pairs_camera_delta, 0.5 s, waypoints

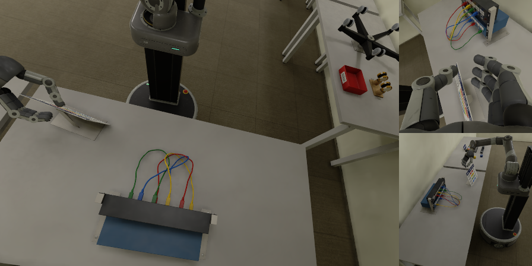R -473 -79 565, 57 60 56, -62 76 -18, 31, tips 0 -29 176, 30 26 178, 0 26 178, -30 26 178. Base. Camera 820, 18 -40 -90

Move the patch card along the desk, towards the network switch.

position x=-115 y=-40 z=+1 rotation rx=+10.0 ry=-5.0 rz=-16.8 grip=-1 thumb thumb_x=+0 thumb_y=+1 thumb_z=-1 index index_x=+0 index_y=+1 index_z=+0 middle middle_x=+0 middle_y=+1 middle_z=+0 ring ring_x=+0 ring_y=+1 ring_z=+0 | base forward=+0 left=+0 turn_left=+0.0
